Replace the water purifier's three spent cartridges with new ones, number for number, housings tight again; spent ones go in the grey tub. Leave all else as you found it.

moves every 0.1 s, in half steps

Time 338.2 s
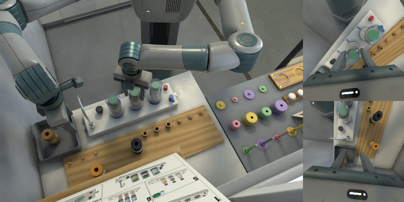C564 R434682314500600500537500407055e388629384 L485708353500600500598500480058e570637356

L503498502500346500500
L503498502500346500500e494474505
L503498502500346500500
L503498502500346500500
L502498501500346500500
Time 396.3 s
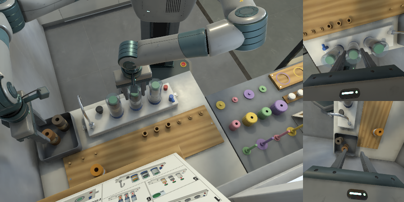C564 R413682305500600500537500407055e387630385 L485707353500600500402500482057e567618362

L500502503502648501500e509544485
L500502503502648501500
L500502503502648501500
L500502503500648500500
L500502503500646500500
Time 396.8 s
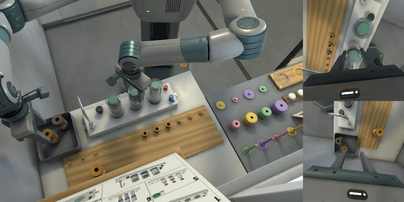C564 R413681305500600500537500407055e386630385 L485707353500600500431500573057e569625359

L500502503500646500500
L500502503500648500500
L500502503500648500500e500530493
L500502503500648500500
L500500503500648500500
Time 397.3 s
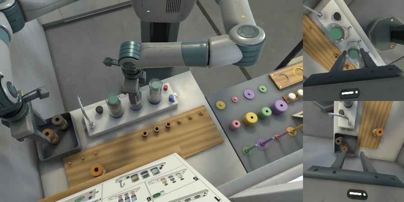C564 R413681305500600500537500407055e386630385 L485708353500600500523500597057e570631358

L500500503500648500500
L500500503500648500500
L502500504500646500500
L502500504500646500500
L502500504498648499500
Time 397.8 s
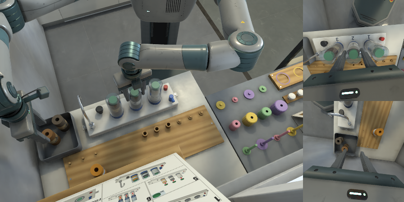C564 R413681305500600500537500407055e386630385 L485708353500600500594500535057e570636357

L502500504498648499500
L502500504498648499500e497518498
L500500503500648500500
L500500503500648500500
L502500504500648500500
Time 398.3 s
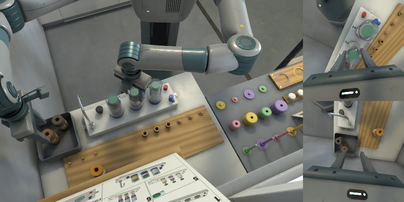C564 R413681305500600500537500407055e386630385 L485708353500600500580500440057e570640356

L502498504499646502500
L502498504499638502500
L502498504499602502500
hold
hold
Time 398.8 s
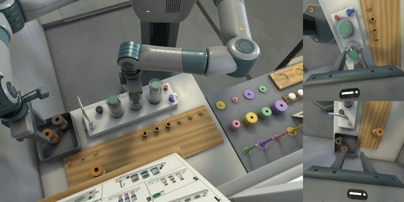C564 R413681305500600500537500407055e386630385 L485708353500600500519500402057e570643356

L502498504499508502500
hold
hold
L503498502499454502510e497494500
L503498502499406502500
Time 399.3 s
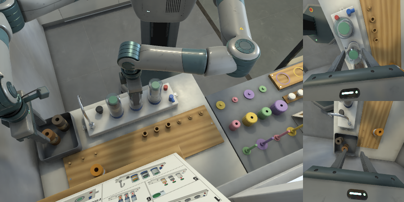C564 R413681305500600500537500407055e386630385 L485708353500600500527500404067e570643356

L502498501500366500500
L502498501500352500500
L500498500500348500500
L502498501500348500500e498480503
L503498502500346500500
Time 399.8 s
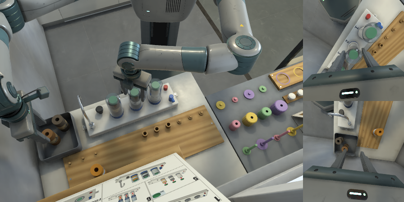C564 R413682305500600500537500407055e386630385 L485708353501600500595499470067e570639356

L503498502500346500500
L502498501499346502500
L502498501500346500500
L500498503500346500500
L502498504500346500500
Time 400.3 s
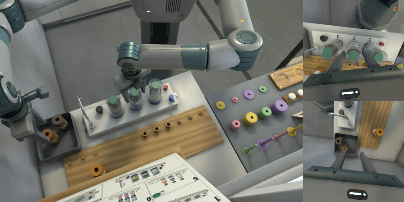C564 R413681305500600500537500407055e386630385 L485708353501600501574499567067e569635357

L502498504500346500500
L503498502499346502500e496476505
L502498501499346502500
L502498501500348500500
L502498501500348500500
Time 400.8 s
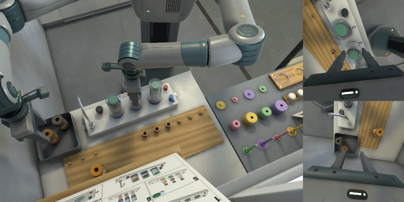C564 R413681305500600500537500407055e386630385 L485708353500600501479500598067e569630358

L500498503500346500500e494470508
L502498501500346500500
L503496502500346500500
L503498502500346500500
L502498501500346500500
